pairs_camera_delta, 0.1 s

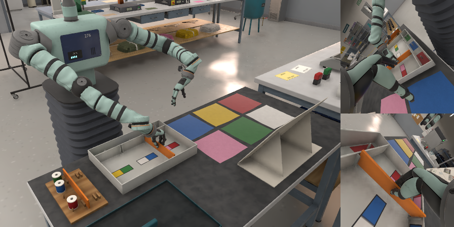R -55 151 1360, 4 86 52, 74 -37 56, 0, tips 13 34 104, 17 46 105, 4 46 105. L 45 -70 1460, 0 87 49, 60 -40 70, 81, tips 13 10 103, 18 -89 104, 3 -89 105. Base. Camera 856, 0 -87 -50

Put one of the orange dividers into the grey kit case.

R: position x=-1 y=+2 z=+2 rotation rx=-0.1 ry=+0.0 rz=+0.0 thumb thumb_x=+2 thumb_y=+27 thumb_z=-14 index index_x=-1 index_y=-19 index_z=-10 middle middle_x=+0 middle_y=-11 middle_z=-5 | L: position x=+0 y=+0 z=+0 | base forward=+0 left=+0 turn_left=+0.0
